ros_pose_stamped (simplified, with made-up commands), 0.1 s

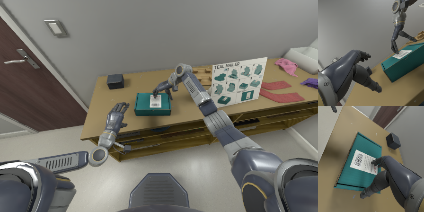R 607 -34 888, 0 -7 -100, 26 96 -6, 96, tips 15 -12 123, 21 105 125, 5 105 124, -13 106 121, -28 105 102. L 440 178 926, 75 -14 -64, -63 11 -77, 96, tips 15 12 123, 21 -106 124, 4 -106 126, -13 -106 121, -28 -103 103. Base. Head -1 51. Camera 105 -1 1414, 63 -1 -78, -1 -100 0
right_pose: {position: {x: 0.6074, y: -0.0340, z: 0.8878}, orientation: {x: 0.129, y: 0.991, z: -0.033, w: 0.003}}
right_gripper: {position: 0.0960}
right_thumb: {thumb_x: 0.0151, thumb_y: -0.0121, thumb_z: 0.1230}
right_index: {index_x: 0.0211, index_y: 0.1047, index_z: 0.1246}
right_middle: {middle_x: 0.0052, middle_y: 0.1054, middle_z: 0.1239}
right_ring: {ring_x: -0.0127, ring_y: 0.1065, ring_z: 0.1214}
right_little: {little_x: -0.0282, little_y: 0.1047, little_z: 0.1021}
left_pose: {position: {x: 0.4397, y: 0.1778, z: 0.9265}, orientation: {x: -0.583, y: 0.694, z: -0.327, w: 0.269}}
left_gripper: {position: 0.0960}
left_thumb: {thumb_x: 0.0148, thumb_y: 0.0121, thumb_z: 0.1230}
left_index: {index_x: 0.0215, index_y: -0.1058, index_z: 0.1242}
left_middle: {middle_x: 0.0036, middle_y: -0.1057, middle_z: 0.1257}
left_ring: {ring_x: -0.0128, ring_y: -0.1064, ring_z: 0.1212}
left_little: {little_x: -0.0276, little_y: -0.1035, little_z: 0.1027}
base: {forward: 0.0000, left: 0.0000, turn_left: 0.000}
head: {pan: -0.009, tilt: 0.888}

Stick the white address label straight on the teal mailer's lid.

right_pose: {position: {x: 0.6060, y: -0.0363, z: 0.8749}, orientation: {x: 0.130, y: 0.990, z: -0.052, w: -0.008}}
right_thumb: {thumb_x: 0.0151, thumb_y: -0.0119, thumb_z: 0.1231}
right_index: {index_x: 0.0211, index_y: 0.1061, index_z: 0.1240}
right_middle: {middle_x: 0.0030, middle_y: 0.1072, middle_z: 0.1256}
right_ring: {ring_x: -0.0127, ring_y: 0.1066, ring_z: 0.1213}
right_little: {little_x: -0.0282, little_y: 0.1048, little_z: 0.1022}
left_pose: {position: {x: 0.4409, y: 0.1780, z: 0.9259}, orientation: {x: -0.583, y: 0.693, z: -0.326, w: 0.270}}
left_thumb: {thumb_x: 0.0148, thumb_y: 0.0123, thumb_z: 0.1230}
left_index: {index_x: 0.0214, index_y: -0.1058, index_z: 0.1244}
left_middle: {middle_x: 0.0036, middle_y: -0.1059, middle_z: 0.1257}
left_ring: {ring_x: -0.0128, ring_y: -0.1066, ring_z: 0.1212}
left_little: {little_x: -0.0278, little_y: -0.1050, little_z: 0.1022}
base: {forward: 0.0002, left: 0.0001, turn_left: 0.000}
